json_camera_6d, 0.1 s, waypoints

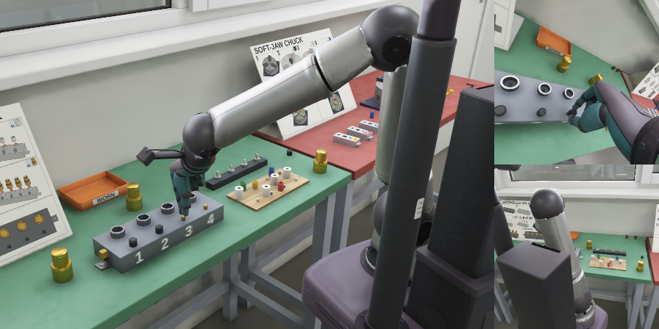R -135 89 1095, -2 89 45, -37 -42 83, 4, tips 15 32 125, 16 59 126, 6 45 65, -10 42 59, -22 41 53. Base. Camera 644, 2 -90 -44
{"arm": {"position": [-0.135, 0.089, 1.095], "rotation": [-0.931, 0.146, -0.336, -0.365, -0.422, 0.830], "gripper": 0.004, "thumb": [0.015, 0.032, 0.125], "index": [0.016, 0.059, 0.126], "middle": [0.006, 0.045, 0.065], "ring": [-0.010, 0.042, 0.059], "little": [-0.022, 0.041, 0.053]}, "base": [0.000, 0.000, 0.000]}

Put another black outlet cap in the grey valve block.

{"arm": {"position": [-0.136, 0.095, 1.100], "rotation": [-0.930, 0.146, -0.336, -0.366, -0.421, 0.830], "gripper": 0.000, "thumb": [0.016, 0.040, 0.123], "index": [0.017, 0.050, 0.124], "middle": [0.006, 0.045, 0.065], "ring": [-0.010, 0.041, 0.059], "little": [-0.021, 0.040, 0.053]}, "base": [0.000, -0.001, 0.000]}
